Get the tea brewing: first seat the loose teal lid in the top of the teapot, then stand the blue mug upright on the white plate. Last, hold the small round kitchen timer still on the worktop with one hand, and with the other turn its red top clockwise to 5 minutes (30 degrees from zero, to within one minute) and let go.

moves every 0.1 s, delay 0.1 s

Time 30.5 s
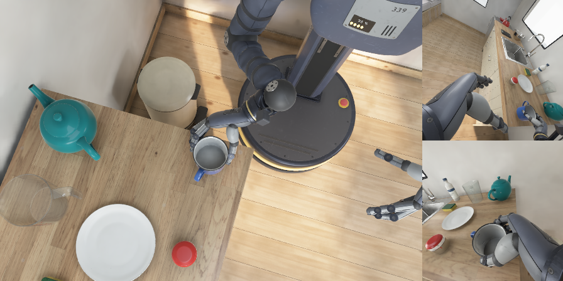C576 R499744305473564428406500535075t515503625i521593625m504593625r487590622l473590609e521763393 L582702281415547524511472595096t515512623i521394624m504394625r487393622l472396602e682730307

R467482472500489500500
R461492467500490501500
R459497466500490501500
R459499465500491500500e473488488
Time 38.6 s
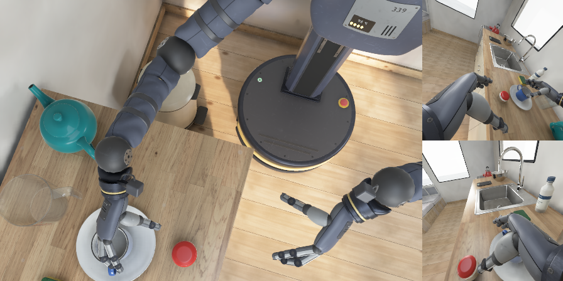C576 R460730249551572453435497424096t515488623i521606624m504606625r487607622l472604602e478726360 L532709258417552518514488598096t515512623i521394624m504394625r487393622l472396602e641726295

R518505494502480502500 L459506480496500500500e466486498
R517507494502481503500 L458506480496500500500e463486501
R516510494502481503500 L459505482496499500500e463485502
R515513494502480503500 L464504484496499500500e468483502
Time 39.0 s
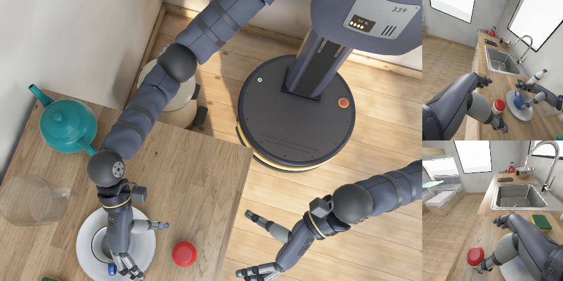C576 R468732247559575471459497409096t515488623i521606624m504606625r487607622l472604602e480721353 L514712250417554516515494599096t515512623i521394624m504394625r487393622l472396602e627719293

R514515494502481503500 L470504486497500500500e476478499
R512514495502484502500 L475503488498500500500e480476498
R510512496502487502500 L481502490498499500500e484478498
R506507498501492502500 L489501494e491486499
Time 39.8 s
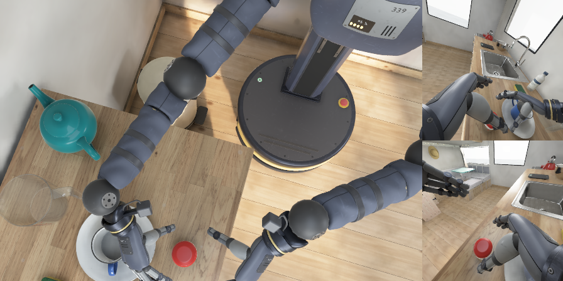C576 R475740245561579495492500400096t515488623i521606624m504606625r487607622l472604602e485709340 L498714242417555512514500599096t515512623i521394624m504394625r487393622l472396602e613707293

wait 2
R500500500
Lr500504501
Li501500500m501500500r500524499l501512505
Li502500500m502500500r501557481l504543504
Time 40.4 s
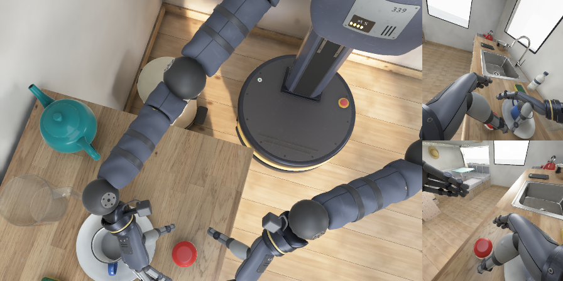C576 R475740245561579495493500400096t515488623i521606624m504606625r487607622l472604602e485709340 L498714242417555512514500599096t515512623i521394624m504394625r487393622l472396602e613707293

Li502500500r502559455l507562480
Lr503537450l505549456
Lr501511468l503521457
Lr501501489l500501476
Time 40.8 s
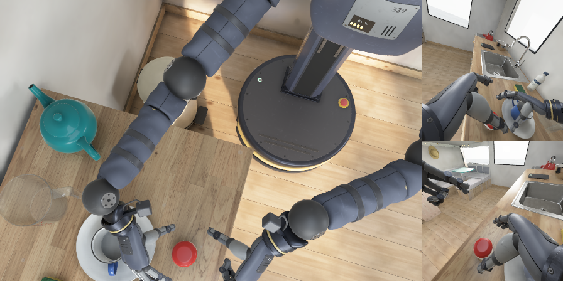C576 R475740245561579495493500400096t515488623i521606624m504606625r487607622l472604602e485709340 L498714242417555512514500599096t515512623i523394624m506394625r489460581l478460584e613707293

Lr500500497l501500495
Lr500500498l501500498
Lr500500498l500500498
Rr500496501 Lr500500498l500500499
Ri501500500m501500500r500476499l501488505 Ll500499499
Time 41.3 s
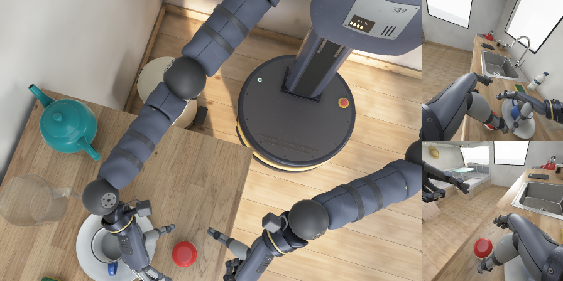C576 R475740245561579495493500400096t515488623i521606624m504606625r487607622l472604602e485709340 L498714242417555512514500599096t515512623i523394624m506394625r490461568l479461560e613707293

Ri502500500m502500500r501442480l504457503 Lr500499499
Ri502500500r502441455l507438480 Lr500499499
Rr503465450l505452454
Rr502490468l503481456
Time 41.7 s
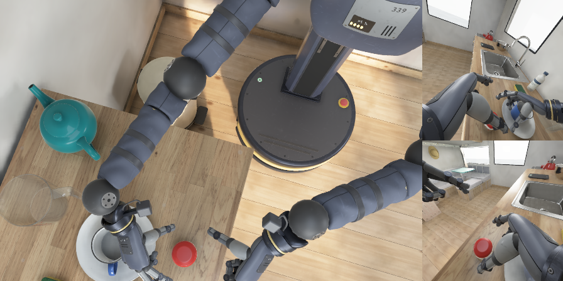C576 R475740245561579495493500400096t515488623i523606624m506606625r489543590l478546595e485709340 L498714242417555512514500599096t515512623i523394624m506394625r490460567l479461560e613707293

Rl501498479
Rr500500498
Rr500500498l500500498
R500499500r500500498l500500498
Rr500500498 L500502500
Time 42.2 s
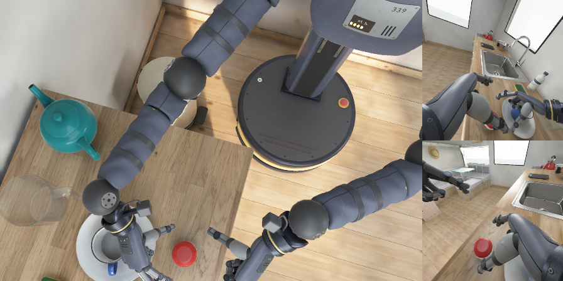C576 R475740245561579495493500400096t515488623i523606624m506606625r490540569l479538562e485709340 L498714242417555512514500599096t515512623i523394624m506394625r490460567l479461560e613707293

Rr500500498l500500499e499503501 L500504500e500506500
Re498507501 L500508500e500509500
R500499500l500501499e498508501 L500510500e501512500
Re498508500 L500512500e501513500
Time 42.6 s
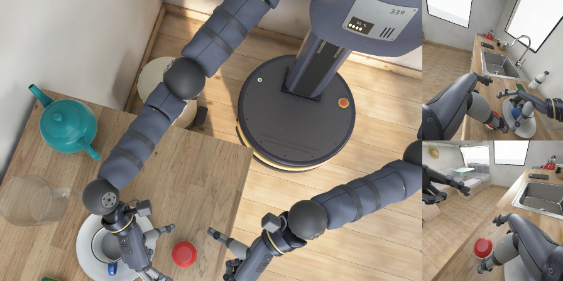C576 R475740245561579495492500400096t515488623i523606624m506606625r490540567l479538561e484711340 L498717242417555512514500599096t515512623i523394624m506394625r490460567l479461560e613709293

Re498510500 L501514501e501515500
Re498511499 L501516500e501517500
Re498512499 L500518500e500519500
Re498513499 L500520500e500521500
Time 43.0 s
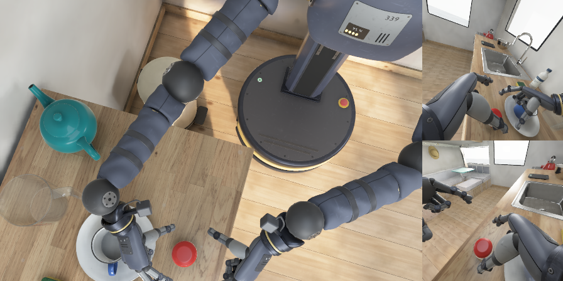C576 R475740245561579495493500400096t515488623i523606624m506606625r490540566l479539560e484715340 L498723242417555512514500599096t515512623i523394624m506394625r490460567l479461560e613715293

Re498512499 L500521500e500521500
Re498512498 L500521500e501521500
Re499512498 L500522500e500522500
Re499511498 L501522500e500523500
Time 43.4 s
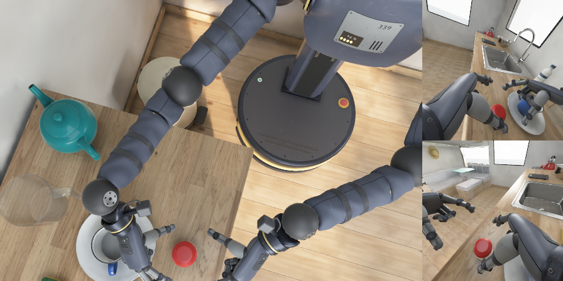C576 R475740245561579495492500400096t515488623i523606624m506606625r490540566l479539560e483720339 L498732242417555512514500599096t515512623i523394624m506394625r490460567l479461560e613724293

Re499510498 L500521500e501522500
Re499509497 L500520500e501521500
Re500509497 L500519500e500520500
Re500508498 L500518500e500518500
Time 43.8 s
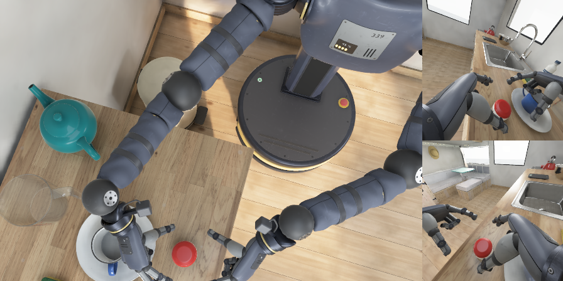C576 R475740245561579495492500400096t515488623i523606624m506606625r490540566l479539560e482725338 L498741242417555512514500599096t515512623i523394624m506394625r490460567l479461560e613733293

Re500506498 L500516501e501516500
Re500505498 L501514501e501514500
R500500500 L501511500e500512501
Re500504499 L500509500e499510501
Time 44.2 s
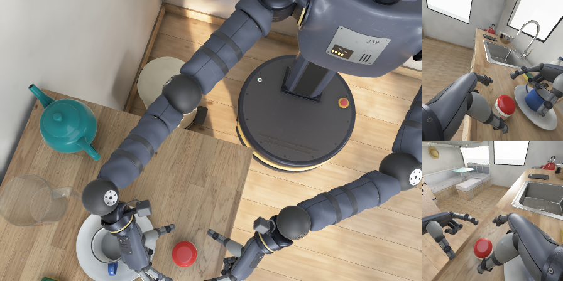C576 R475740245561579495492500400096t515488623i523606624m506606625r490540566l479539560e482727337 L498748242417555512514500599096t515512623i523394624m506394625r490460567l479461560e613740293

L500506500
R500501501 L500504500
hold
hold
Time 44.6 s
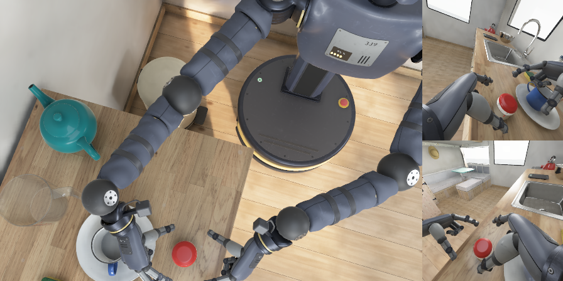C576 R475740245561579495493500400096t515488623i523606624m506606625r490540566l479539560e482728337 L498750242417555512514500599096t515512623i523394624m506394625r490460567l479461560e613743293

hold
hold
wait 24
Rt500509501i500491501m500495500 L496504501t500495501i500508501m500505500e499497500
Ri500486501m500488500 L491510502t500488501m500512500e496493500
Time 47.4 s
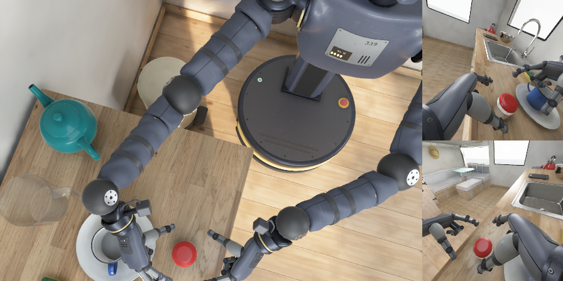C576 R475740245561579495493500400096t515488623i523606624m506606625r490540566l479539560e482729337 L498750242417555512514500599096t515512623i523394624m506394625r490460567l479461560e613743293

Rt500508501i500492501m500488500 L485517504499501501500t500492501i501507501e492493502
Rt500506500i500495500m500495500 L481522504t500494500i501504500m500505500e485491504
Rt500502500i500499500 L480523503t500496501i500503500m500501500r500500499e481492508
R501501500t500509501i500494500m500497500r500501499l500500499 L481518503t500488501i499506500m500504500r500500497l500500498e479492510
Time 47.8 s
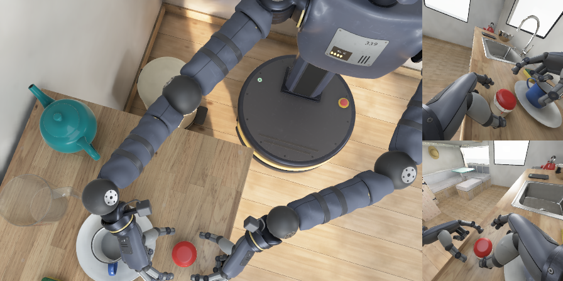C576 R475740245561579495492500400081t515498624i523594625m506594625r490540566l479539560e482729337 L492757243417554513515500599083t515502624i524404626m506405625r490460567l479461560e609740294

R504508500t500502500i500499500 L485514503t500495500i500504500m500505500r500500499l500501500e481494509
R507516499t500509501i500496501m500496500r500500499 L489510502t500499499i500504500m500505500r500500501e485495508
R511526499t500499500i500501500m500499500r500500501 L494505500t500500499i500504500m500505500l500500501
R513531499r500500501l500500501 Lt500497500i500504500m500505500
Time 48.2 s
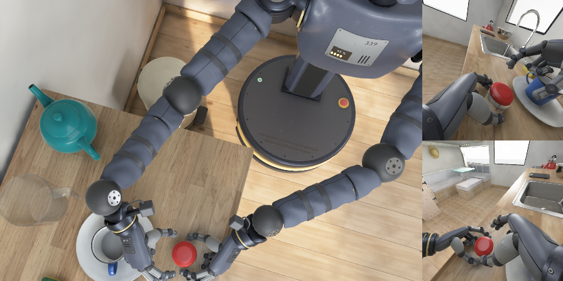C576 R476744245561579495492500400072t515504625i523590626m506591625r490541565l478539559e482732337 L485764245417554513515500599070t515495625i524409626m506410625r490460565l479461559e602738298

R512529499t500496499 Lt500495500i500504500m500505500
R509520498 Lt500495500i500504500m501505500
R505510499 Lt500496500i500504500m501505500
R502503500 Lt500496500i500505500m500505500
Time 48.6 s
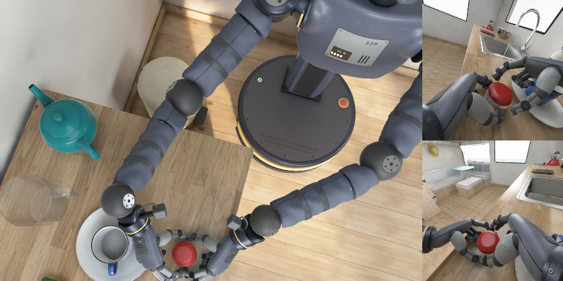C576 R481755245561579495493500400073t515503624i523591625m506591625r490541566l478539560e483741340 L485764244417554512515501599061t515491624i523414626m506416625r490460566l479461559e601737298

L500501500t500501500i500505500m499500500
R500500500t500505500i500496500m500496500 Lt500497500i500501500m500501500
Rt500506500i500495500m500495500 Lt501484499i500505500m500507499r500500498l500500499
Rt500506500i500495500m500495500 Lt501472496i499511499m500513497r500500497l501500497
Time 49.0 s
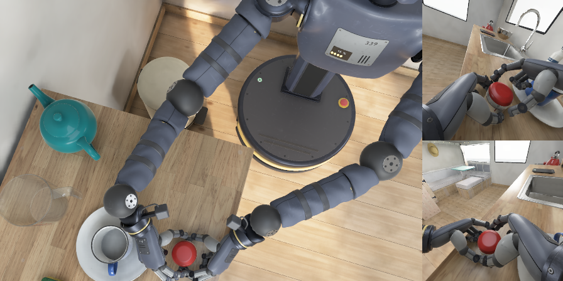C576 R482756245561579495492500400069t515505624i523589625m506589625r490541566l478539560e483742340 L485764244417555512515501599058t515491624i524418626m506418625r490460566l479461559e601737298

Rt500505500i500495500m500495500 Lt502467493i499515498m500516496r500500497
Rt500505500i500495500m500495500 Lt502469494i499516498r500500497l501499497
Rt500505500i500495500m500495500 Lt502468493i499518498m499518496r500500497
Rt500499500i500495500m500495500 Lr500500497l500500498
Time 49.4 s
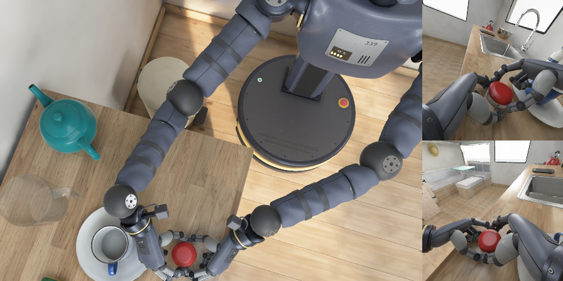C576 R481756245561579495493500400058t515510624i523583625m506583625r490541566l478539560e483742340 L485764244417555512515501599055t515488624i524418626m507418625r490460562l479460556e601737298

Rt500506500i500497500m500497499r500500499l501500499 Lr500500497l500500498
Rt501519498i500493499m500492498r500500497l501500497
Rt502532495i499488499m500488497 Lt502467493m500516496r500499497l500499498
Rt502534493i499486498m500486497r500500497l501500497
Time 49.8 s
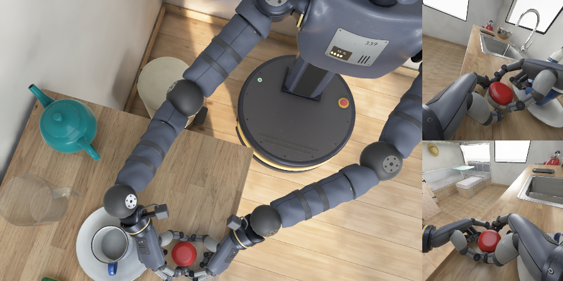C576 R482756245561579495493500400055t515511624i524581625m506581625r490540564l479539558e483742340 L485764244417554513515501599055t515488624i524418626m506419625r490460559l479460553e601737298

Rt503534493i499484498m500484497r500500497l501500497
Rm500483496r500500497 Li498517497r499499498l500499499
Rr500500497l500500498
Rr500500497l500500498
R500500500500501500500
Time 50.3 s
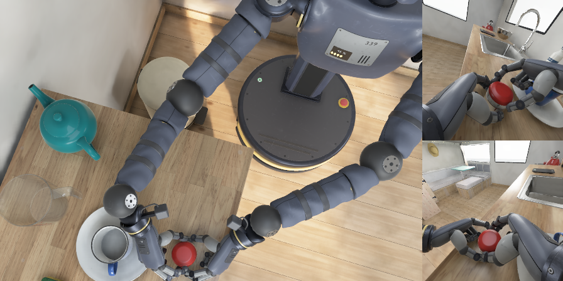C576 R481756245561579495493500400054t515512624i524580625m506581625r490540561l479539555e483742340 L485764244417554513515500599055t515488625i524418626m506419625r490459557l479459552e601737298

R500500500500506500500m500484496r500501497l500501498 Lr500498499l500500499
R500500501500510500500
R501500502500515500500
R501500502500518500500t504534492r499501499l500501499
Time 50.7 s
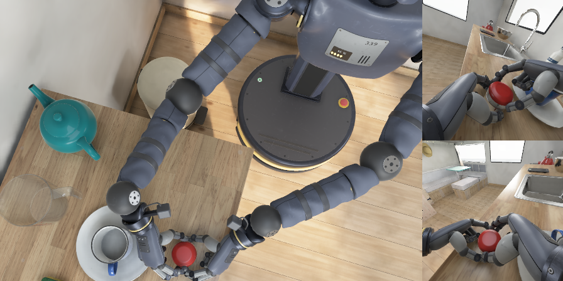C576 R481756245561579491485500401054t515512624i524580625m506581625r491541557l479540552e482746342 L485764244417554513515500599055t515488625i524418625m506419625r490457556l478458551e601737298

R501500502500519500500
R501500502500519500500
R501500502500519500500r500502499l500501500
R501500502500518500500
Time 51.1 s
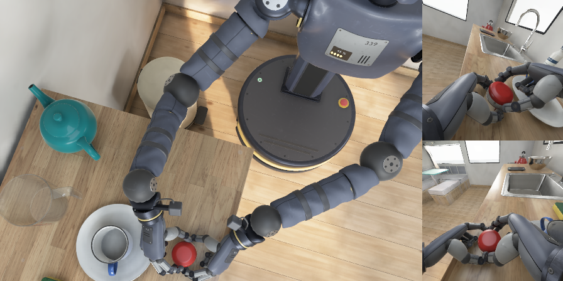C576 R482756245556579476460500408054t514512624i524580625m506581625r490542556l478541551e480753349 L485764245417554513516500599055t515488625i524418625m506419625r490457556l478458550e601737298

R501500501499516500500
R501500501499513499500
R501500500500507499500t505534493
R500500499500503500500
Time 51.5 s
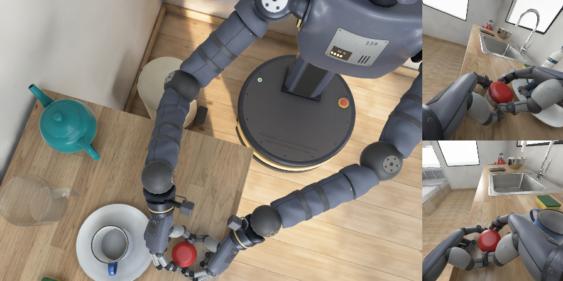C576 R482756246550578463440500420054t514512624i524580625m506581625r490543556l478542551e480758353 L485764245417554513516500599055t515488625i524418625m506419625r490457556l478458550e601737298

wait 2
Rt504526495i498488498m500488497
Rt501509499i499496499m500496499
Rt500499500i500501500m500501500
Rt500498500i500502500m500502500
R500500500t500498500i500503500m500503500
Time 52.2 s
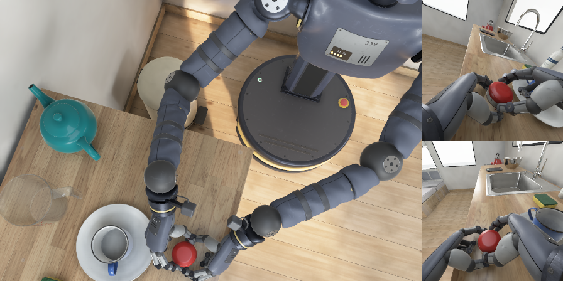C576 R482756245549578462438500421058t514509624i524581625m506582625r490543556l478542551e480758353 L485764244417554513515500599055t515488625i524418625m506419625r490457556l478458550e601737298

Rt501497500i500504500m500504500
Rt501492500i500507500m500507500r500498503l501498502
Rt501495500m500505500r500499503l500499503
Rt500498500r500498506l501498506
Rt500501500r500499503
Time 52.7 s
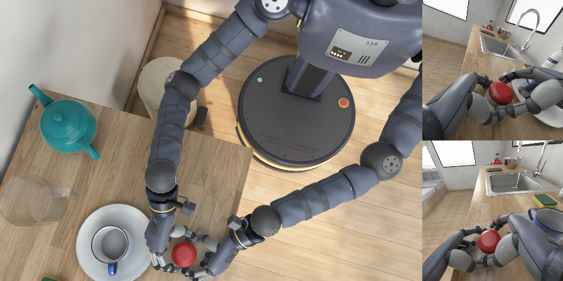C576 R482756245549578461438500421071t515503624i524588625m506589625r490542558l478540553e480758353 L485764244417554513515500599055t515488625i524418625m506419625r490457556l478458550e601737298

R500499501l500500503 Lt502475496i499513499m500513498
R497491503t500501500r500500502l500500502 Lt500491500i500504500m500504500
R493481505 Lt500501500i500499500m500499500
R490467508r500500502 Lt500502500i500498500m500498500
